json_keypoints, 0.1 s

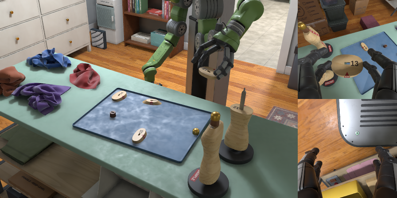R 179 -182 447, 0 0 -100, 0 100 0, 126, tips 18 -74 147, 18 74 147, -18 74 147, -18 -74 147. L 400 599 1101, 70 5 -71, 8 -100 1, 93, tips 18 55 146, 18 -54 146, -18 -47 147, -18 47 147. Base. Camera 1110 1413 1627, -43 -74 -52, -86 51 -1
{"right": {"points": [179.0, -182.1, 567.1, 178.9, -255.2, 447.1, 178.9, -109.1, 447.1], "thumb": [18.4, -73.9, 146.7], "index": [18.4, 73.7, 146.7], "middle": [-18.4, 73.7, 146.7], "ring": [-18.4, -73.7, 146.7]}, "left": {"points": [316.1, 593.1, 1185.6, 405.0, 543.1, 1101.1, 395.8, 655.3, 1100.0], "thumb": [18.4, 54.7, 146.5], "index": [18.4, -54.0, 146.5], "middle": [-18.4, -46.9, 147.4], "ring": [-18.4, 47.3, 147.4]}, "base": [0.0, 0.0, 0.000]}

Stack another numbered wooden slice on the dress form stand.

{"right": {"thumb": [18.4, -73.8, 146.7], "ring": [-18.4, -73.6, 146.7]}, "left": {"points": [296.8, 629.4, 1193.7, 391.8, 591.5, 1109.2, 368.3, 702.1, 1108.8], "thumb": [18.4, 55.0, 146.2], "index": [18.4, -54.3, 146.5], "middle": [-18.4, -36.7, 147.3], "ring": [-18.4, 37.2, 147.4]}, "base": [0.0, 0.1, 0.000]}
